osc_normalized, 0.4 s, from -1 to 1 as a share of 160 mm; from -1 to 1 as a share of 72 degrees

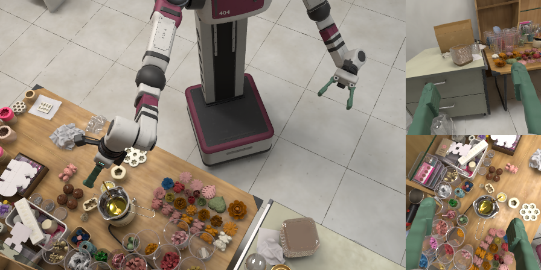R 528 -547 991, -6 -53 -85, -83 49 -25, 100. L 372 307 745, 71 -70 -7, -70 -71 9, 100. Camera 1061 -321 2018, -47 8 -88, 26 97 -5

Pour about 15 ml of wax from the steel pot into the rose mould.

[0.000, 0.000, -0.226, 0.000, 0.000, 0.000, -1.00, 0.002, -0.001, -0.218, 0.000, 0.000, 0.000, -1.00]
